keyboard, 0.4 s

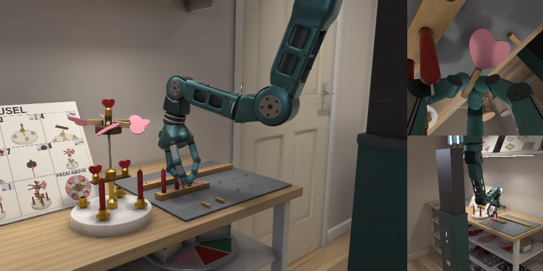R -45 288 908, 27 88 -39, 69 -46 -56, 5, tips 0 -16 153, 6 4 152, -8 5 151. Base. Camera 1162, 0 18 98, 100 0 0

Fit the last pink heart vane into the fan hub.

> a13 r43 s7 k13 e21 l4 x5 middle -1 0 0
